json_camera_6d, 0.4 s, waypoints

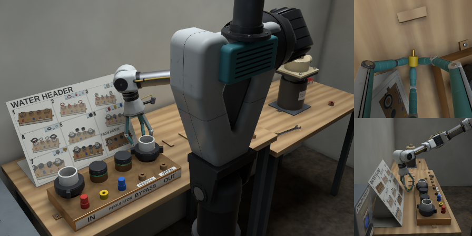R -131 112 1435, 19 91 37, -8 39 -92, 19, tips 0 -18 199, 15 10 200, -10 6 198. Base. Camera 787, 1 -88 -47
{"arm": {"position": [-0.131, 0.112, 1.435], "rotation": [0.979, -0.147, -0.144, -0.077, 0.389, -0.918], "gripper": 0.019, "thumb": [0.000, -0.018, 0.199], "index": [0.015, 0.010, 0.200], "middle": [-0.010, 0.006, 0.198]}, "base": [0.000, 0.000, 0.000]}

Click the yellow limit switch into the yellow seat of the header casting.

{"arm": {"position": [-0.131, 0.106, 1.432], "rotation": [0.979, -0.146, -0.144, -0.077, 0.389, -0.918], "gripper": 0.026, "thumb": [0.000, -0.022, 0.199], "index": [0.018, 0.011, 0.200], "middle": [-0.013, 0.007, 0.198]}, "base": [0.000, 0.000, 0.000]}
